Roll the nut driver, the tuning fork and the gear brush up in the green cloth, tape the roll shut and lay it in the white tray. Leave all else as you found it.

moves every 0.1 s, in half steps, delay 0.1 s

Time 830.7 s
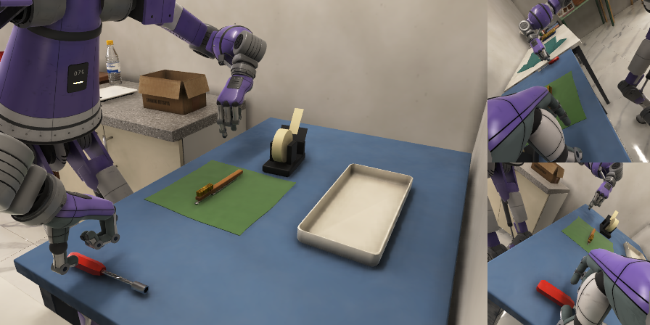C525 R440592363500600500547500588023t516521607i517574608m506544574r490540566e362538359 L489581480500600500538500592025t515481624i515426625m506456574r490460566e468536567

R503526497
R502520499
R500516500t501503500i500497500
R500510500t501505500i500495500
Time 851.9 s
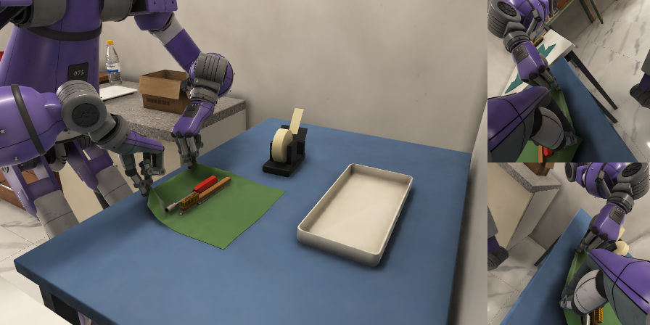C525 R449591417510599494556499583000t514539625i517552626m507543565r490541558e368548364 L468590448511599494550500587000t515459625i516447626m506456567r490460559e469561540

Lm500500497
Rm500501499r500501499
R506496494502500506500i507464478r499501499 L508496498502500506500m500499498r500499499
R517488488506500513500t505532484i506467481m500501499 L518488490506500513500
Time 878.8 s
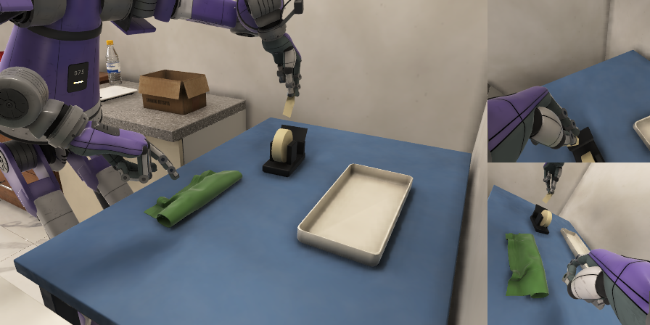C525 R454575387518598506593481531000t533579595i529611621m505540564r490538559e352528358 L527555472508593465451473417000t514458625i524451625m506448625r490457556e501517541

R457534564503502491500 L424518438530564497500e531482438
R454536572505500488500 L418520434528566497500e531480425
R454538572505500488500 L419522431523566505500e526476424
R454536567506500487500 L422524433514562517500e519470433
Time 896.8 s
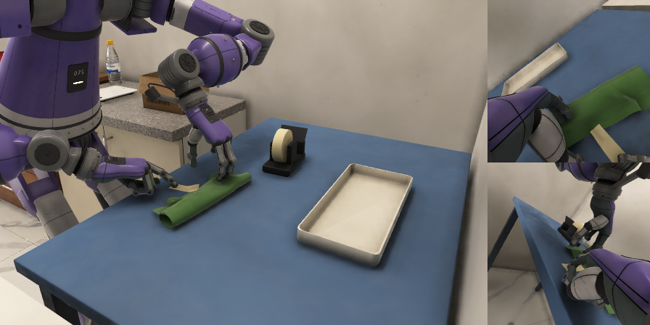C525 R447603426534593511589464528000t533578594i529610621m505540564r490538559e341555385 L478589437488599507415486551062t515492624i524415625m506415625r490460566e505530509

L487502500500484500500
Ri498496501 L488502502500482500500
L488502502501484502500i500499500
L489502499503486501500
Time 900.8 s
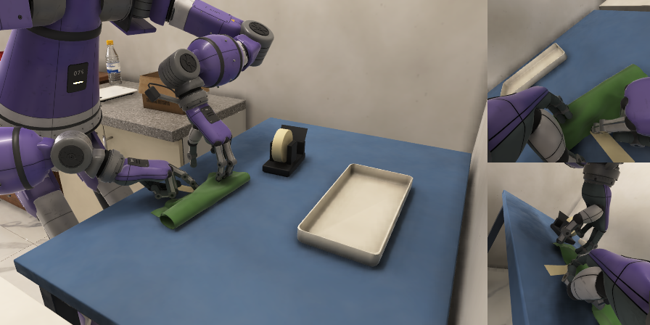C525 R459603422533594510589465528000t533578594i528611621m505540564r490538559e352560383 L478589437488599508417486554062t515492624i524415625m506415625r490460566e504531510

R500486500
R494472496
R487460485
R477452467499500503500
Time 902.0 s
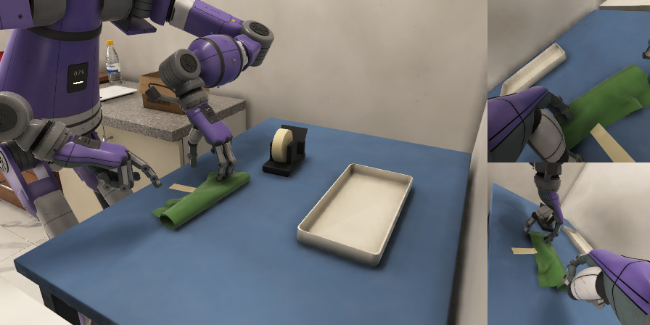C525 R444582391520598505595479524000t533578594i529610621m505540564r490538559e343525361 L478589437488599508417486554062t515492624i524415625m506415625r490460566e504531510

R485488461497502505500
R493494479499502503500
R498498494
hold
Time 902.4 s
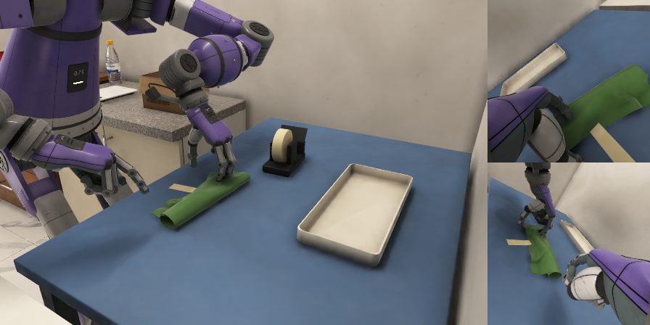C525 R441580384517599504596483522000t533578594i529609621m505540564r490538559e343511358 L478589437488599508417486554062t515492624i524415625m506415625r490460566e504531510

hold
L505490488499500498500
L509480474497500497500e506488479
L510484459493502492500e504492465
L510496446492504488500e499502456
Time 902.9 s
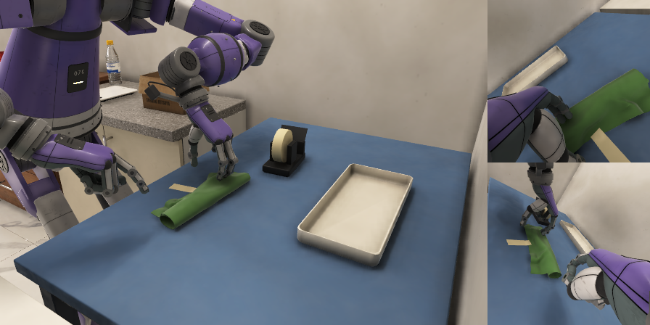C525 R441580384517599504596483523000t533578594i529609621m505540564r490538559e343511358 L479587434489599507417488554062t515492624i524415625m506415625r490460566e505530508

L509506443491504486500e494510456
L509512449492504488500e492510461
L505522469496502493500
L501532489
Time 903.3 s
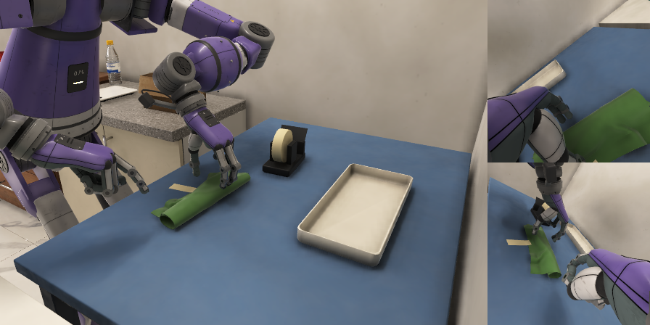C525 R441580384517599504596483523000t533578594i529609621m505540564r490538559e343511358 L482588423499600501418498557062t515492624i524415625m506415625r490460566e504531499

L499536498
L501530502t500497500i500503500m500503500
L501518502t500495500i500505500m500505500
Li500505500
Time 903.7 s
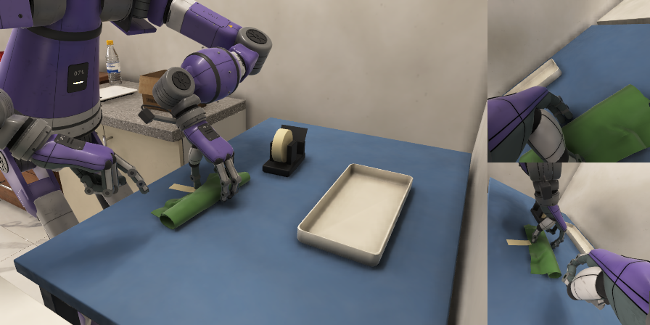C525 R441580384517599504596483523000t533578594i529609621m505540564r490538559e343511358 L482594421500600501418499557061t515491624i524416625m506415625r490460566e502535498

Lt500495500i500505500m500505500
Lt500496500i500505500m500505500
Lt500496500i500505500m500505500
Lt500496500i500505500m500505500
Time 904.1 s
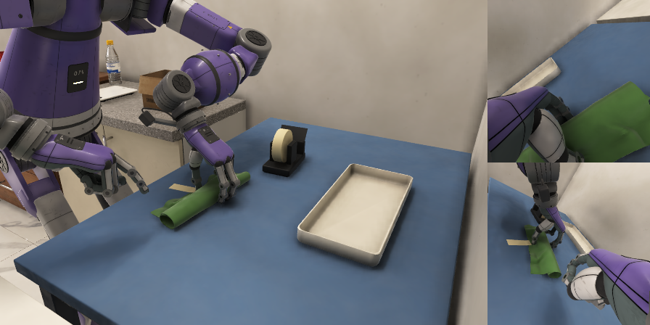C525 R441580384517599504596483523000t533578594i529609621m505540564r490538559e343511358 L482595421500600501418499557051t515487624i524422625m506421625r490460566e502535499

Lt500495500i500505500m500505500
Li500505500m500505500
Lt500495500i500505500m500505500
Lt500494500i500505500m500505500
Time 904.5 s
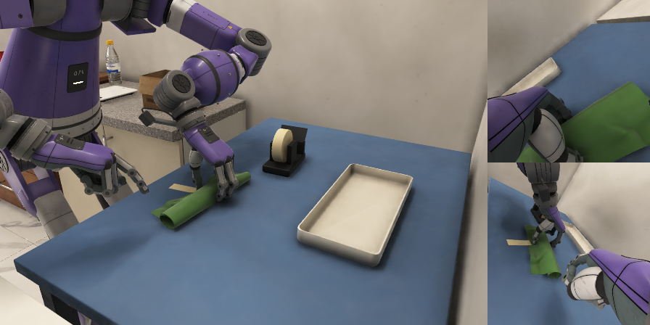C525 R441580384517599504596483523000t533578594i529609621m505540564r490538559e343511358 L482595421500600501418499557042t515485625i524429625m506428625r490460566e502535499

Li500505500m500505500
Lt500498500i500506500m500505500
Li500507500m500506500
Li500507499m500506499
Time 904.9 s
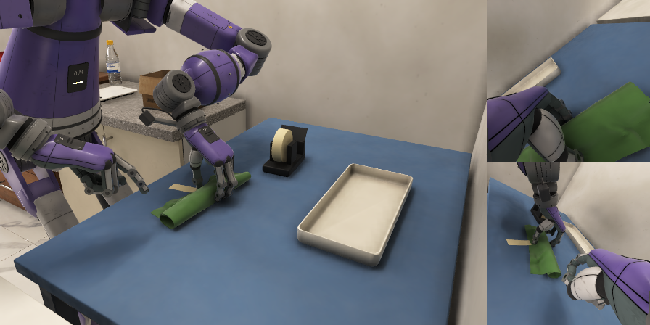C525 R441580384517599504596483523000t533578594i529609621m505540564r490538559e343511358 L482595421500600500418499557040t515486625i524432626m506431626r490460566e502535499

L500502500i500508499m500507499
Li500509499m500507499
Lt501496499i499503499
Lt501492499i499504499m500503499
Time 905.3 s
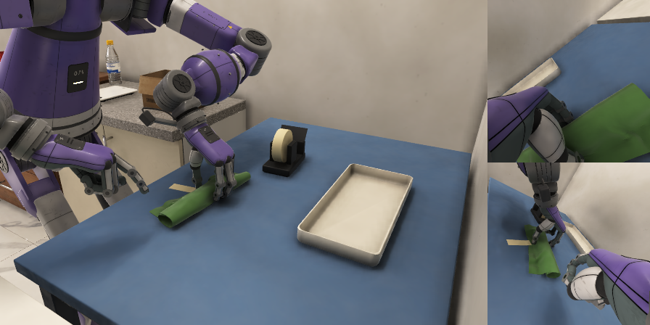C525 R441580384517599504596483523000t533578594i529609621m505540564r490538559e343511358 L482595421500600500418500557039t514489625i525436626m507435626r490460566e502535499

Lt501486499i498506498m499504498r500500498
Lt501485499i499507498m499505498r500500497
L496502501
L495502504r500500497
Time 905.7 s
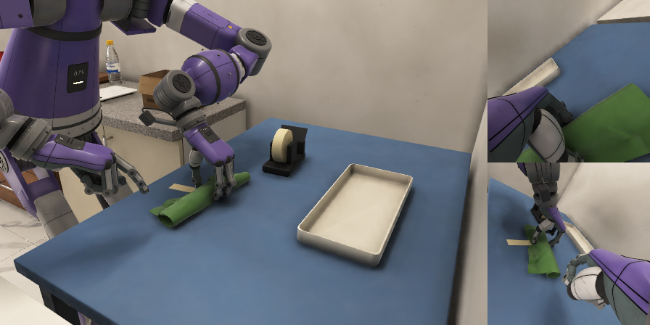C525 R441580384517599504596483523000t533578594i529609621m505540564r490538559e343511358 L482595421500600500418500557038t515489625i524437626m506436626r490460564e502535499

L493502504r500500497
L493502504
L493502504r500500497
L493502504
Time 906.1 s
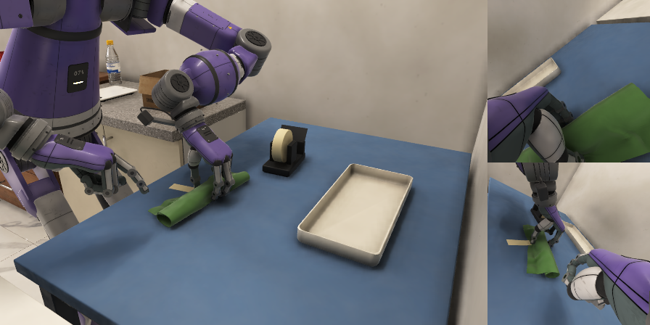C525 R441580384517599504596483523000t533578594i529609621m505540564r490538559e343511358 L481595422500600500418500557038t515489625i524437626m506436626r490460561e502536499

L493502504r500499497
L493502504
L494502506r500499498
L494502506r500499499
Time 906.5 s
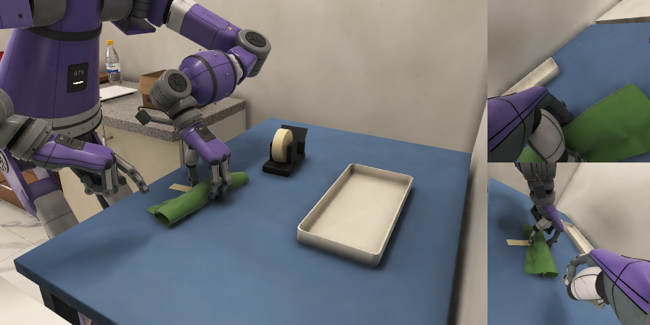C525 R441580384517599504596483523000t533578594i529609621m505540564r490538559e343511358 L480595423500600500418500557037t515488625i524437626m506436626r490459557e502536499

L493502504r500499499
L493502504r500499499
L493502504
L493502504
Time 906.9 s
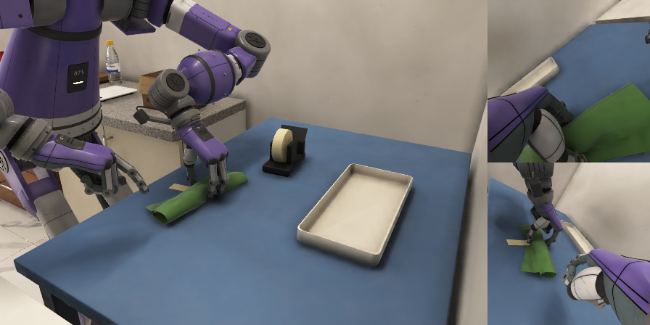C525 R441580384517599504596483523000t533578594i529609621m505540564r490538559e343511358 L479595424500600500418500557037t515488625i524437626m506436626r490458556e502537499

Le503496497
Lt501487499
Lt501490499i499507499m500504499
Lt500493499i499505499m500504499
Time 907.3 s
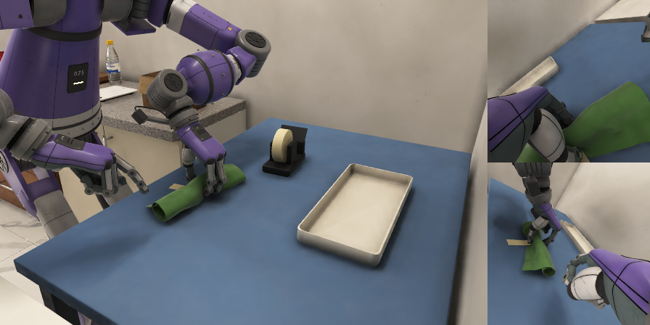C525 R441580384517599504596483523000t533578594i529609621m505540564r490538559e343511357 L478595424500600500418499557022t516478624i523442625m506440624r490457556e502536499

Lm500504499
Lt500493499i500505499m500504499
Li500505499m500504499
Lt500493499i500505499
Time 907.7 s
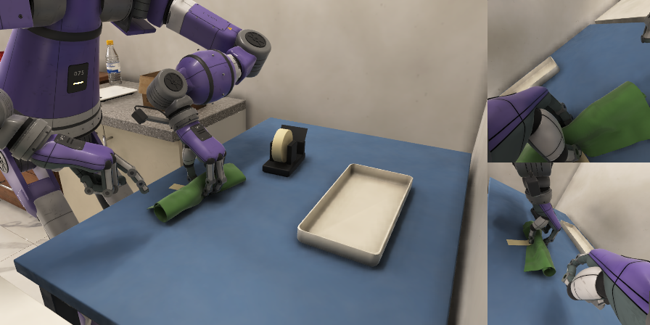C525 R441580384517599504596483523000t533578594i529609621m505540564r490538559e343511357 L478595424500600500418499557019t515477624i523444625m506442624r490457556e502536499

Lt500492499i499505499m500504500
Li499505499
Lt501491498i499505499m500504499
L500504500500500500500t501490498i499506499m500504499
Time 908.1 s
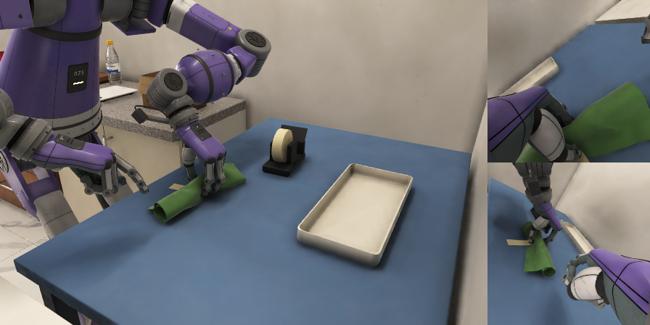C525 R441580384517599504596483523000t533578594i529609621m505540564r490538559e343511357 L478595424500600500418500557017t515477624i524446625m506444625r490457556e502536499

Lm500504499
hold
Lt501489498i499506498m500504499
hold
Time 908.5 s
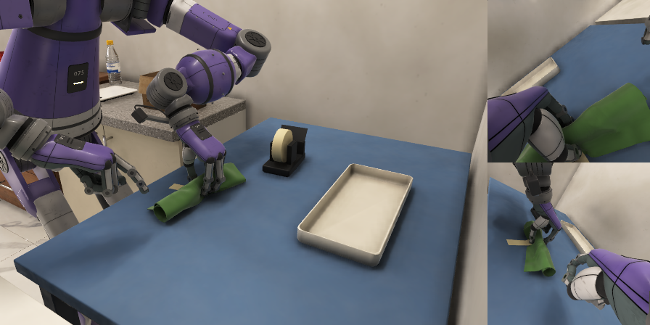C525 R441580384517599504596483523000t533578594i529609621m505540564r490538559e343511358 L478595424500600500418500557016t515477624i524447626m506445625r490457556e502536499

L499504503
L497498503501500502500
L493492504503500503500m499504498
L493488504503500503500i499506498
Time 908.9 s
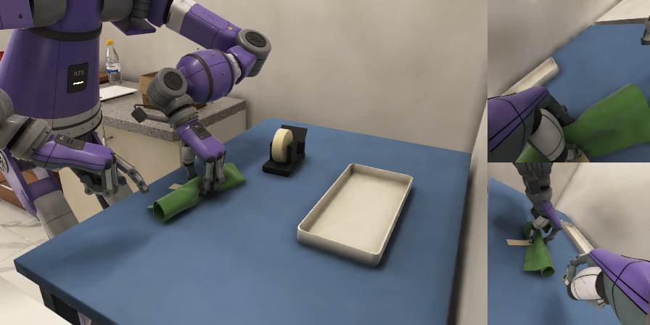C525 R441580384517599504596483523000t533578594i529609621m505540564r490538559e343511357 L477594424499600500418499557014t515476624i524448625m506447624r490457556e502536499

L494484502501500504500
L494482502501500504500
L495482504m500503499
L495482504503500501500
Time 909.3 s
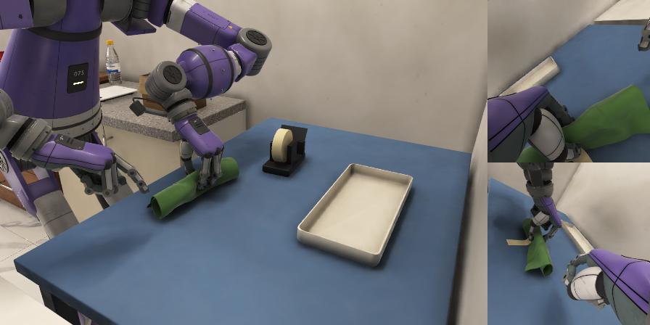C525 R441580384517599504596483523000t533578594i529609621m505540564r490538559e343511357 L476591425497600502418496557013t515475624i525448625m506447624r490457556e502535499

L494484502503500503500
L492484502t501490498
L495488504503500503500
L498492501m500504499
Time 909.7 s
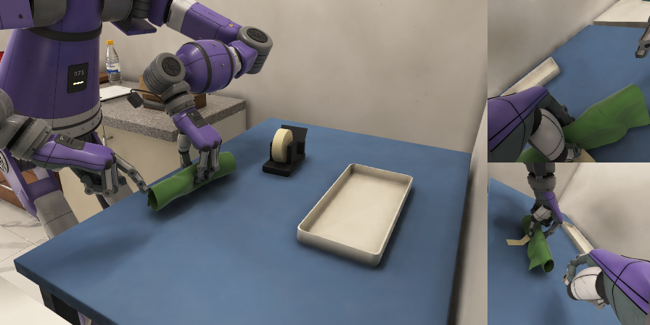C525 R441580384517599504596483523000t533578594i529609621m505540564r490538559e343511357 L474588426495600503418494557013t515475624i525448626m506447625r490457556e503534498

hold
hold
hold
hold
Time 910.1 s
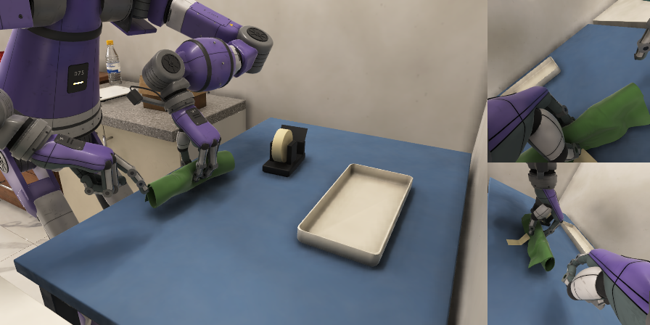C525 R441580384517599504596483523000t533578594i529609621m505540564r490538559e343511357 L474587426494600504418493557013t515475624i525448626m506447625r490457556e503534498

hold
hold
L495492504501500502500
L489486506501500504500
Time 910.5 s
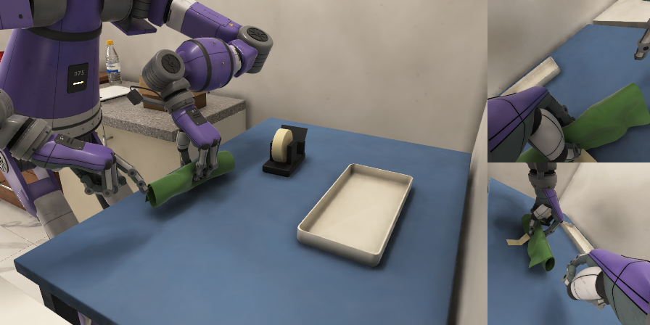C525 R441580384517599504596483523000t533578594i529609621m505540564r490538559e343511357 L474587426494600504418493557013t515475624i525448626m506447625r490457556e503534498

L487482506504500505500
L485482507
L487480506503502503500e504488494
L487482506504500505500e506486494
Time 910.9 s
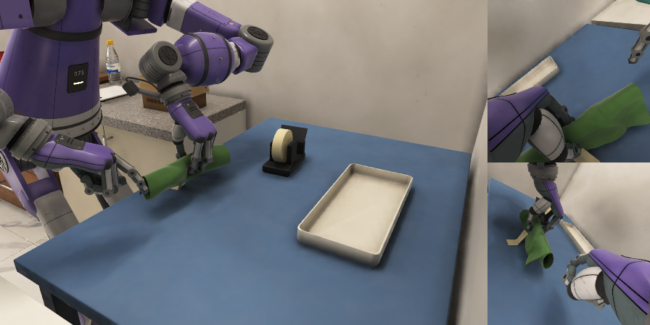C525 R441580384517599504596483523000t533578594i529609621m505540564r490538559e343511357 L471583428491599506418489557012t515475624i525448626m506447625r490457556e503533497

L489480506504500505500
L489480506504500505500
L490478503504500505500
L492478502504500505500
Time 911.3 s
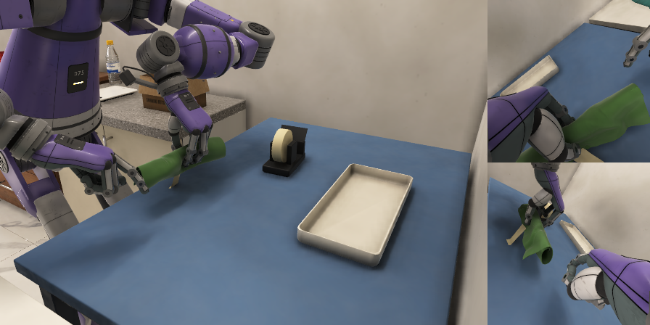C525 R441580384517599504596483523000t533578594i529609621m505540564r490538559e343511358 L468579429487599509419485556012t515475624i525448626m506447625r490457556e504531496

L496474501504500505500
L499472498
L512470492497500497500
L526470483492500488500
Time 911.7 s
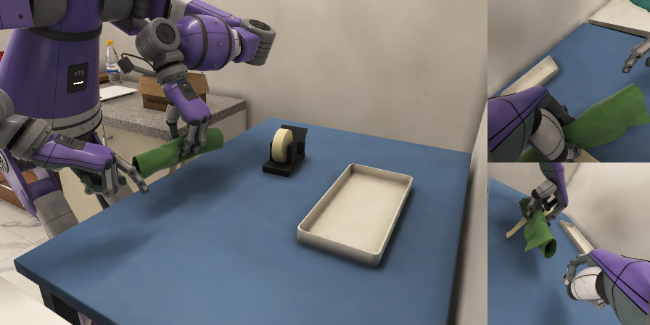C525 R441580384517599504596483523000t533578594i529609621m505540564r490538559e343511357 L468574429485598510419482556012t515475624i525448626m506447625r490457556e505529495

L537474478488500483500
L545482475485500480500
L548494474484500478500e505486509
L550502472484500476500e504490507
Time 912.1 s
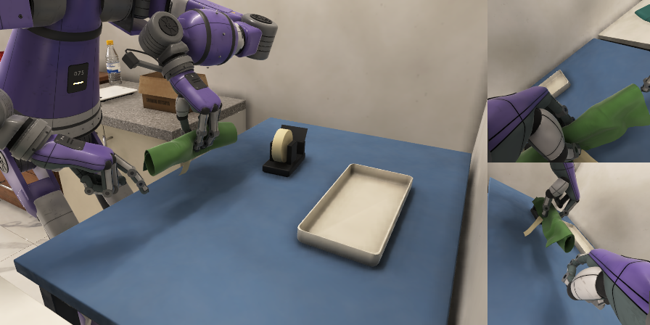C525 R441580384517599504596483523000t533578594i529609621m505540564r490538559e343511357 L477569424498600501418498557012t515475624i525448626m506447625r490457556e506525495

L552506471481500474500e502498508
L550508472481500474500e501504508
L541506476485500480500
L529504485489500487500
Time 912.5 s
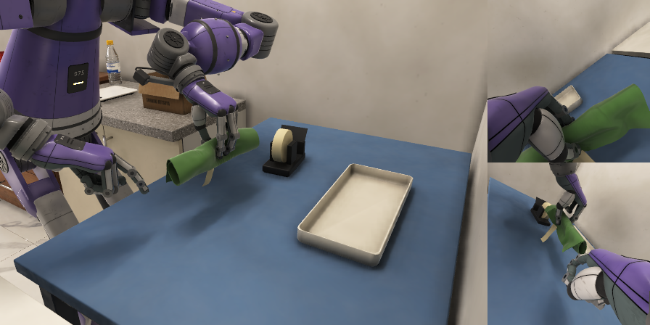C525 R441580384517599504596483523000t533578594i529609621m505540564r490538559e343511357 L488570417516598489420520556012t515475624i525448626m506447625r490457556e506524496

L515502493495500491500
L505500496
hold
hold
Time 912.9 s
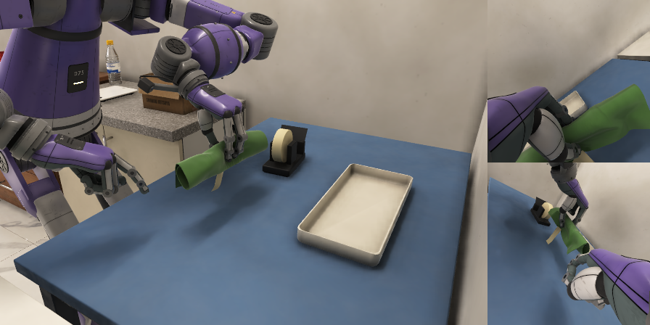C525 R441580384517599504596483523000t533578594i529609621m505540564r490538559e343511358 L491571415522597485421526555012t515475624i525448626m506447625r490457556e506525497

hold
hold
L498498501
hold
L498498501
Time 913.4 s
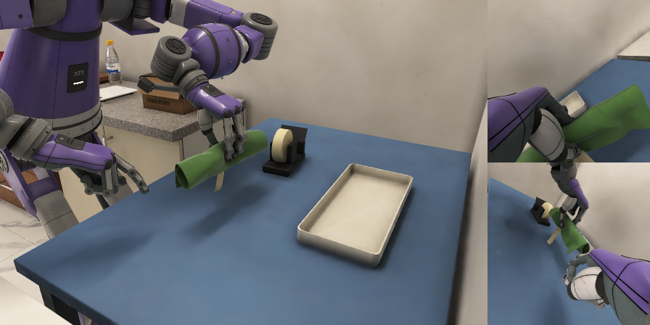C525 R441580384517599504596483523000t533578594i529609621m505540564r490538559e343511358 L491571415521597485421526555012t515475624i525448626m506447625r490457556e506525497

hold
hold
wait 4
L500504500496500495500
L500510500490500488500
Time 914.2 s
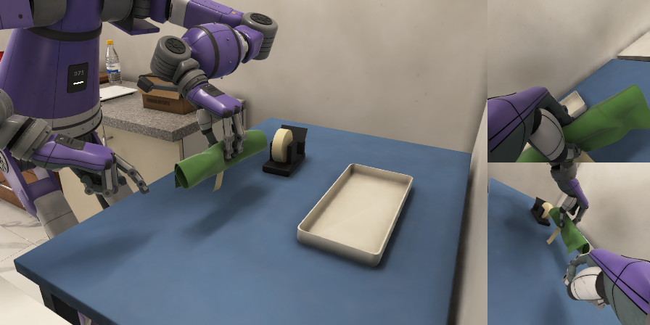C525 R441580384517599504596483523000t533578594i529609621m505540564r490538559e343511358 L491571415522596485421526555012t515475624i525448626m506447625r490457556e506525497

L499516503486500481500
L497518503484500478500e491522497
L491520505488500481500e492520494
L486522509491500486500e490522495
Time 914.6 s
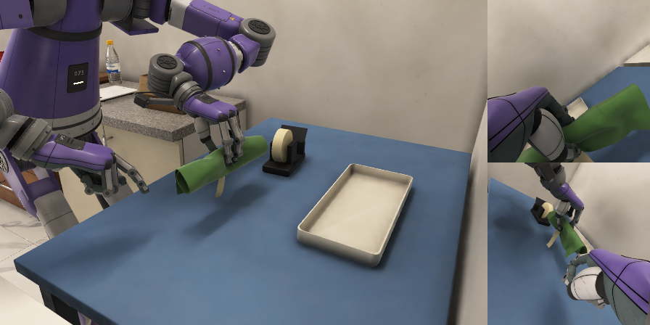C525 R441580384517599504596483523000t533578594i529609621m505540564r490538559e343511358 L491574415535591476426542552012t515475624i525448625m506447625r490457556e505529497

L481522512e491522499
L478522516e492518501
L478520516501500504500
L478520516504500505500
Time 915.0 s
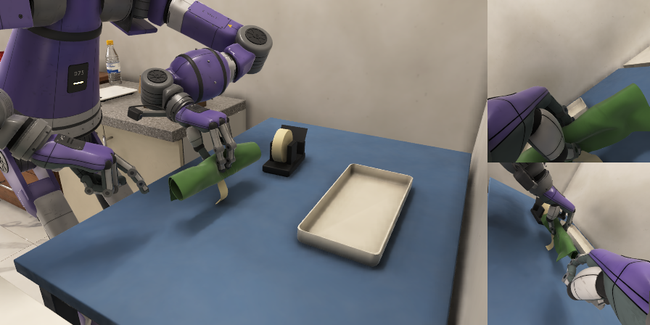C525 R441580384517599504596483523000t533578594i529609621m505540564r490538559e343511358 L487578418538588473427547550012t515475624i525448625m506448625r490457556e503534497

L478520516505500509500
L479520513507500510500
L480520515508500512500
L481518514511500513500
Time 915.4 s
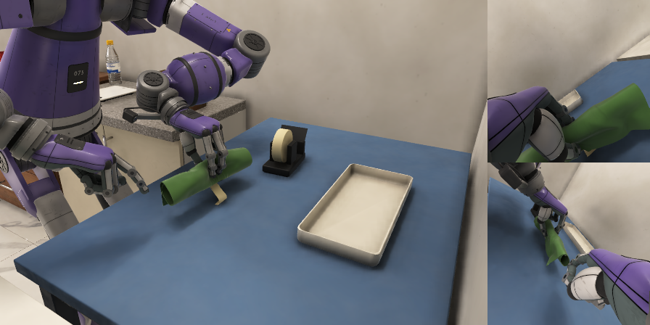C525 R441580384517599504596483523000t533578594i529609621m505540564r490538559e343511358 L482583421532592477425540552012t515475624i525448625m506448625r490457556e501537497

L483516512512500517500e501500502
L483516512512500519500e503496501
L485514511513500521500
L487514511515500520500
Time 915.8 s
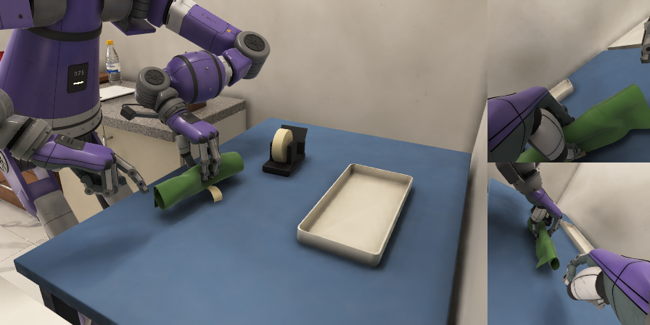C525 R441580384517599504596483523000t533578594i529609621m505540564r490538559e343511358 L478587424520597485420525555012t515475624i525448625m506448625r490457556e501537498

L490512507514500517500
L491508505511500513500
L494502502505500509500
L498500501
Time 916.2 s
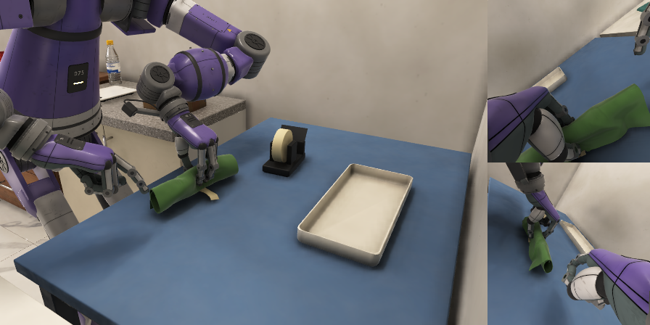C525 R441580384517599504596483523000t533578594i529609621m505540564r490538559e343511358 L475589426509599494418511557012t515475624i525448625m506447625r490457556e501537499

hold
hold
hold
hold
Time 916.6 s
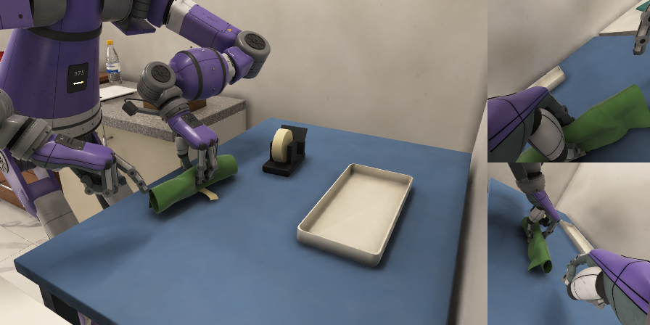C525 R441580384517599504596483523000t533578594i529609621m505540564r490538559e343511358 L475590426508599494418510557012t515475624i525448625m506447625r490457556e501537499

L502500499
hold
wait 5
R512502490500490500500
R526504481499478498500
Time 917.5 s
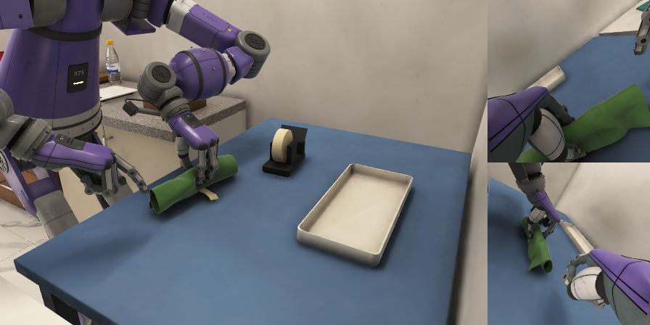C525 R441580384517599504596483523000t533578594i529609621m505540564r490538559e343511358 L475590426508599494418510557012t515475624i525448625m506447625r490457556e501537499

R540504473501464497500
R550506467501454496500
R557504467502450493500
R560504464502446493500
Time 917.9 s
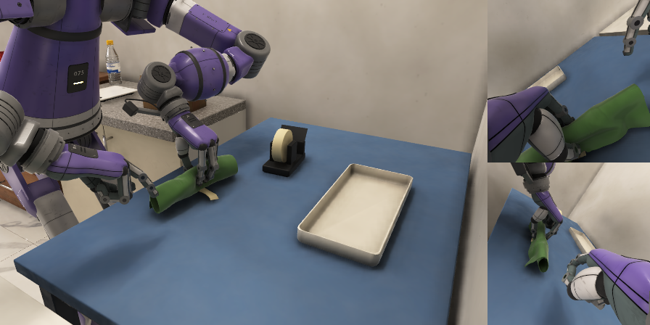C525 R449581379517598508588481544000t533578594i529609621m505540564r490538559e349524358 L475590426508599494418510557012t515475624i525448625m506447625r490457556e501537499

R560504464500446494500
R562504463501446496500
R559504462501446496500
R554506464501450496500
